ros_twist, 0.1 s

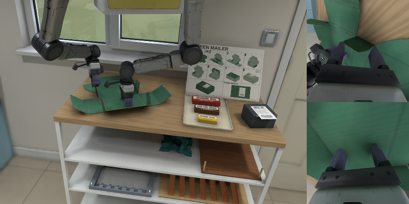R 180 -10 15, 0 0 -100, 100 0 0, 70. L 311 124 68, -56 -1 -83, 83 1 -56, 66. Base. Camera -960 308 659, 81 -34 -48, -35 -93 6

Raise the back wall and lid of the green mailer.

right_twist: {linear: {x: 0.000, y: 0.000, z: 0.000}, angular: {x: 0.00, y: 0.00, z: 0.00}}
right_gripper: {position: 0.070}
left_twist: {linear: {x: -0.083, y: -0.001, z: 0.064}, angular: {x: -0.02, y: -0.27, z: 0.00}}
left_gripper: {position: 0.066}
cmd_vel: {linear: {x: 0.000, y: 0.000}, angular: {z: 0.00}}
